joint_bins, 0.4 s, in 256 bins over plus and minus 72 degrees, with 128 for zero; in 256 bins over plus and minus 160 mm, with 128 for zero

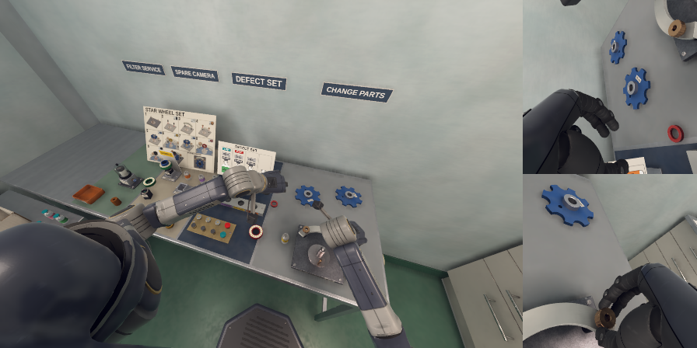R joints 36 17 -70 102 -22 -100 74, 447 -171 948, 1 -1 -100, 70 -71 2, 17, tips 14 31 124, 24 63 125, 6 62 124, -11 43 56, -22 42 51. L joints 54 53 -89 111 32 -60 -19, 512 117 1053, 51 25 -82, -44 90 0, 35, tips 15 -22 125, 24 -72 125, 7 -72 125, -10 -40 66, -21 -39 60. Torso joints 714. Base. Camera 108 25 1576, 65 21 -73, 31 -95 0

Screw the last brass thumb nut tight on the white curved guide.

129 127 128 128 128 128 128 4 128 128 128 128 128 128 128 128 128 128 128 128 128 128 128 128 128 128 128 128 128 128 93 128 128 128 128 128 128 128 128 128 128 128 128 128 128 128 128 128 128 128
